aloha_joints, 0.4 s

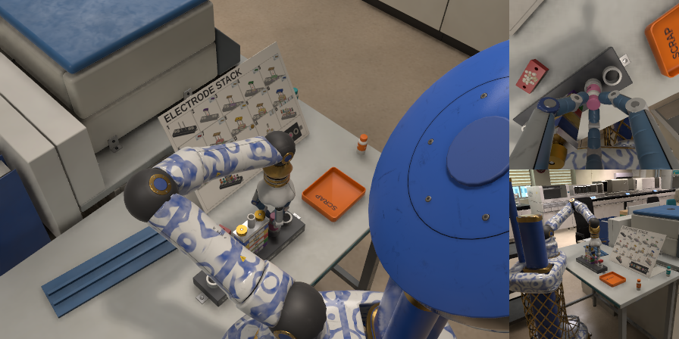R joints 27 61 -86 128 68 70 55, 58 -351 947, 0 0 -100, -91 42 0, 17, tips 0 -18 146, 14 8 146, -13 8 147. Torso joints 576. Base. Camera 173 466 2111, -5 -64 -77, -100 8 0
[0.468, 1.062, -1.501, 2.230, 1.193, 1.216, 0.959, 0.12, 0.000, -0.018, 0.146, 0.014, 0.008, 0.146, -0.013, 0.008, 0.147, 0.576, 0.000, 0.000, 0.000]

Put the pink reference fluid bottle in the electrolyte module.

[0.467, 1.062, -1.500, 2.231, 1.194, 1.216, 0.960, 0.21, 0.000, -0.023, 0.146, 0.020, 0.011, 0.146, -0.020, 0.012, 0.147, 0.576, 0.000, 0.000, 0.000]
